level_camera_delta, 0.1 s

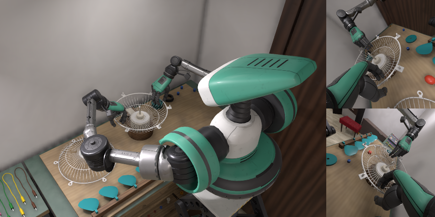R 27 1002 1179, 0 100 -1, -76 0 -64, 26, tips 15 26 124, 23 67 125, 6 68 125, -10 40 66, -22 39 60. L -176 1002 1012, 0 100 0, -76 0 -65, 26, tips 15 -26 124, 24 -67 125, 6 -67 125, -10 -40 66, -21 -39 59. Base. Camera 1159, 2 67 75, 100 -4 0

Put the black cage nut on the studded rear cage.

R500498500500500500501t500500500i500500500m500500500r500500500l500500500 L500498500500500500501t500500500i500500500m500500500r500500500l500500500 B500500500
